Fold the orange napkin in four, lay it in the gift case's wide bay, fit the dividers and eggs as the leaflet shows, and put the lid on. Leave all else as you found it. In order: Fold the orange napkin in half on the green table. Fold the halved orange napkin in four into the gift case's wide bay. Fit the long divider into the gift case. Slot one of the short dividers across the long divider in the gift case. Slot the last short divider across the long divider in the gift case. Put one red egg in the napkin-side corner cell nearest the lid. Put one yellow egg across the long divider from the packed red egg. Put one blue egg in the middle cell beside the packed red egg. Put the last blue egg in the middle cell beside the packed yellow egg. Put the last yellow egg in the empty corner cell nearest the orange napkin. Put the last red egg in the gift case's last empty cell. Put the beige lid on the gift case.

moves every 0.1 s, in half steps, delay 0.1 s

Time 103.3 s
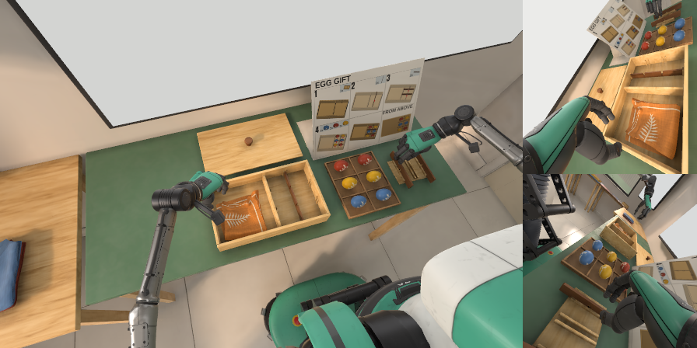C563 R632712375491599497404490474022t515528624i524565625m506565625r490540566l478539560e683651309 L469685325500600500453500412042t515482624i524425625m507425625r490460566l479461560e455636222

hold
hold
hold
R499518502500502500500
R499536502501506502500
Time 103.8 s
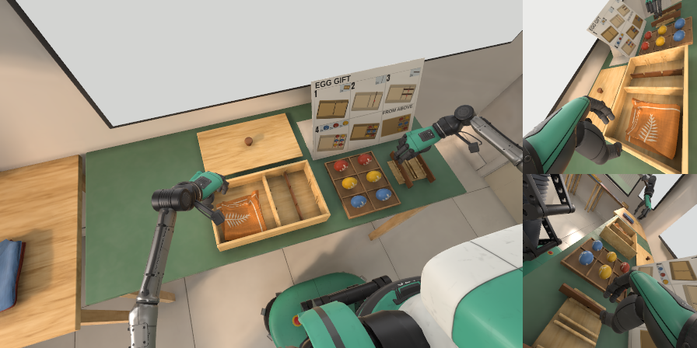C563 R632712375491599497404490474022t515528624i524565625m506565625r490540566l478539560e683651309 L469685325500600500453500412042t515482624i524425625m507425625r490460566l479461560e455636222

R500542500
R500534500
R500520500
hold
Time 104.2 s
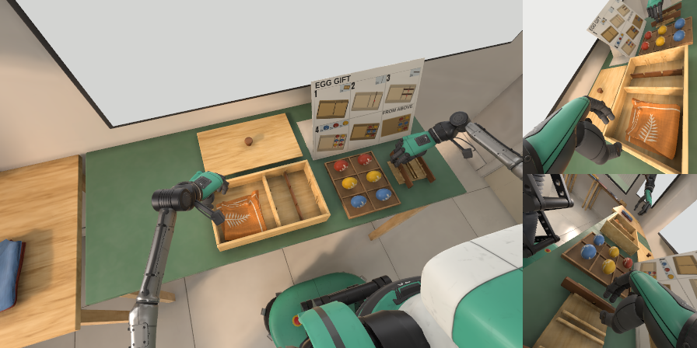C563 R631721375489599497404489476022t515528624i524565625m506565625r490540566l478539560e681655309 L469685325500600500453500412042t515482624i524425625m507425625r490460566l479461560e455636222

hold
Rt500503500i500497500m500497500
Rt500505500i500495500m500495500
R500500500i500495500
Rt500504500i500495500m500495500
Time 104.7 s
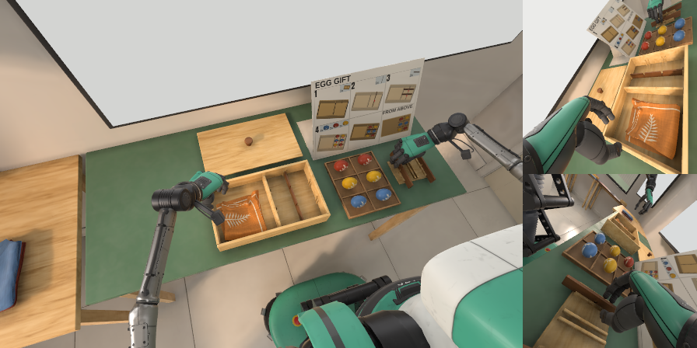C563 R631721375489599498404489476017t515531624i524563626m506563625r490540566l478539560e681655309 L469685325500600500453500412042t515482624i524425625m507425625r490460566l479461560e455636222

Rt500504500i500495500m500495500
Rt500504500i500494500m500495500
Rt500504500i500494500m500495500
Rt500504500i500494500m500495500
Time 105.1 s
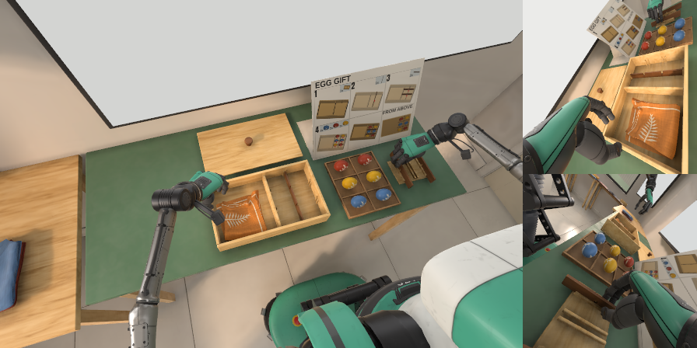C563 R631721375489599498404489476005t515536624i524556626m506556625r490540566l478539560e681655309 L469685325500600500453500412042t515482624i524425625m507425625r490460566l479461560e455636222

Rt500501500i500497500m500499500
Rt501515494i498493496m500494496r500500499l501500499
Rt503530485i496486492m499487491r500500497l501500497
Rt505539477i495481489m498482488
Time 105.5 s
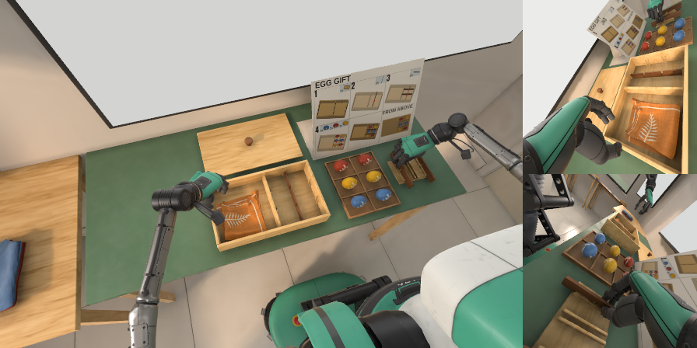C563 R631721375489599498404489476001t515537625i524553626m506554625r490540566l479539560e681655309 L469685325500600500453500412042t515482624i524425625m507425625r490460566l479461560e455636222

R500498500m498483489r500500497
R500488500t505536479i495480490m498482489r500500497l501500497
R500474500
R501460498r500500497
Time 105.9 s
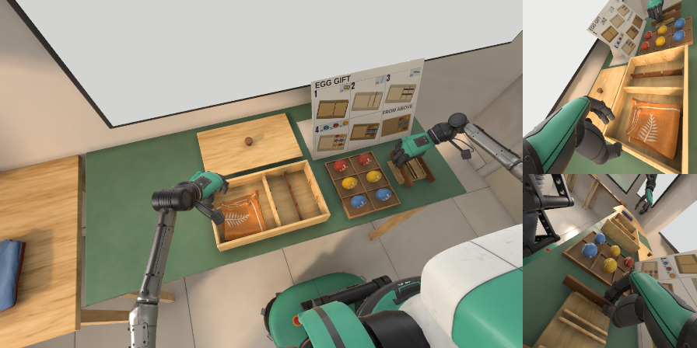C563 R631720375489599498404489476000t515540623i523553625m507554624r490540562l479539556e681655309 L469685325500600500453500412042t515482624i524425625m507425625r490460566l479461560e455636222

R501448498t506535480r500500497l500500498
R496428499
R488414497500502500500
R469426491498512499500r499501498l500501498
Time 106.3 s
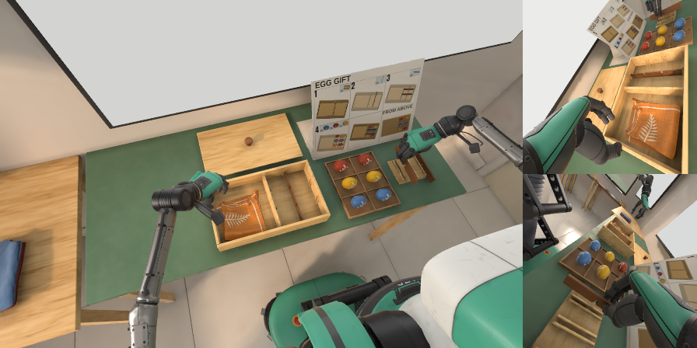C563 R631706375489599498403489476000t515540623i523554625m506553624r491540559l479539553e685649308 L469685325500600500453500412042t515482624i524425625m507425625r490460566l479461560e455636222

R452452487498524499500e521476485
R434476482500532500500
R424492481499536502500
R420502480499536502500t505535480r500502499l500501499
